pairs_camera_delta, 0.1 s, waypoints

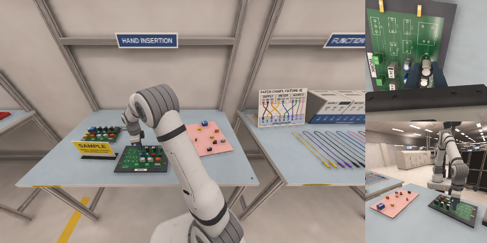R -271 156 770, 0 79 62, -20 -60 77, 23. Base. Head -17 38. Camera 658, 0 -79 -61

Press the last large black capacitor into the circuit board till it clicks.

position x=+1 y=+1 z=+1 rotation rx=+0.1 ry=-0.6 rz=+0.0 grip=-23 | base forward=+1 left=+0 turn_left=-0.1 | head pan=+0.3 tilt=+0.0
